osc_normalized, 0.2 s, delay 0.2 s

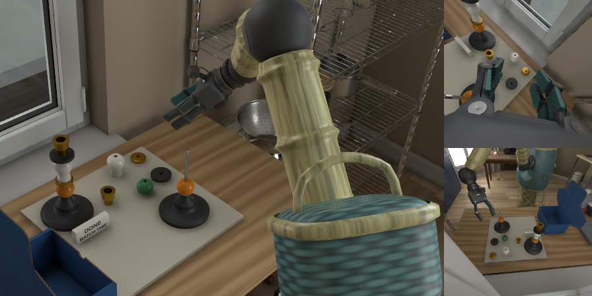R 726 -687 243, 66 23 -71, 34 -94 0, 63. Camera -18 499 1191, 37 -71 -60, -86 -50 7

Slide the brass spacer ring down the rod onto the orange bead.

[0.232, -0.032, -0.200, 0.007, 0.015, -0.078, -0.13]
